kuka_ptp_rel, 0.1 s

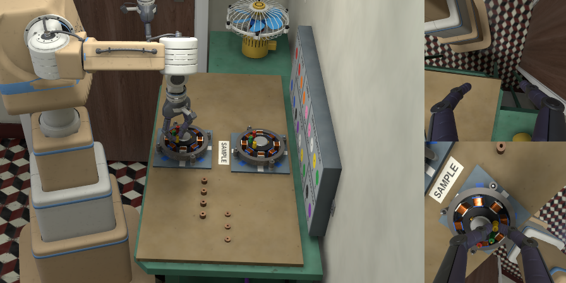R joints 92 17 -119 103 -62 -5 -27, 344 -168 910, 0 0 -100, -93 -37 0, 6, tips 0 -12 146, 0 11 146. L joints 104 39 -117 117 -69 1 69, 342 272 986, 0 0 -100, 12 99 0, 89, tips 0 53 146, 0 -52 147. Torso joints 605. Base. Camera 61 -1450 2049, 22 72 -66, 96 -27 3

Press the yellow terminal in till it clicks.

R: PTP_REL {A1 -0.19, A2 0.01, A3 -0.06, A4 0.06, A5 0.07, A6 -0.23, A7 0.04}
R: GRIP(0.0)
L: GRIP(88.9)
